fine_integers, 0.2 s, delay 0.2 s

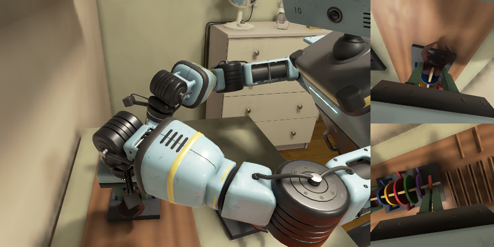R 668 51 75, 34 1 -94, 6 -100 1, 4. L 676 206 67, 3 -31 -95, 100 7 1, 43. Base. Camera 557 673 519, 0 -87 -49, -100 0 1
66841,5142,7514,30906,907,5472,434,67579,20584,6737,19725,21180,-3034,4251,0,0,0

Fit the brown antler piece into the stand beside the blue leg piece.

66780,5326,7416,31093,1232,5402,1423,67644,20398,6830,19684,20925,-3220,5751,1,0,2
